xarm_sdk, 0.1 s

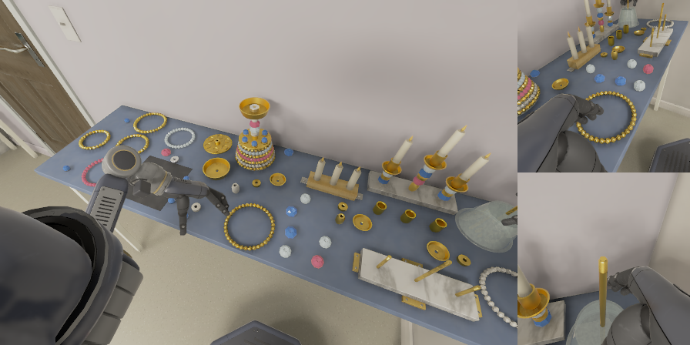R 633 -480 117, 29 50 -82, 87 -50 0, 96, tips 15 -15 122, 21 108 123, 4 108 124, -13 109 120, -28 107 101. L 324 262 94, -31 -37 -88, -77 64 0, 96, tips 15 12 123, 21 -106 124, 4 -106 125, -13 -107 122, -28 -104 102. Base. Camera 105 27 628, 60 23 -76, 36 -93 0
right.set_servo_cartesian([633.3, -480.1, 117.3, -179.9, -35.1, 60.0])
right.set_gripper_position(850)
right.move_thumb(14.6, -14.6, 122.1)
right.move_index(21.0, 108.1, 123.3)
right.move_middle(3.9, 108.2, 124.4)
right.move_ring(-12.5, 109.5, 120.3)
right.move_little(-28.2, 106.6, 100.7)
left.set_servo_cartesian([323.8, 261.9, 94.3, -179.8, -28.7, -130.0])
left.set_gripper_position(850)
left.move_thumb(15.0, 12.0, 123.1)
left.move_index(21.1, -105.7, 124.2)
left.move_middle(4.0, -106.2, 125.3)
left.move_ring(-12.5, -106.9, 121.5)
left.move_little(-28.1, -104.4, 102.2)
base.move(0.0, 0.0, 0.0)

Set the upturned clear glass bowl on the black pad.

right.set_servo_cartesian([634.4, -480.5, 95.4, -180.0, -35.1, 60.0])
right.move_thumb(14.7, -14.7, 122.3)
right.move_index(20.9, 108.1, 123.5)
right.move_middle(4.0, 108.4, 124.4)
right.move_ring(-12.6, 109.3, 120.4)
right.move_little(-28.2, 106.9, 101.2)
left.set_servo_cartesian([324.0, 261.9, 94.2, -179.9, -28.8, -130.0])
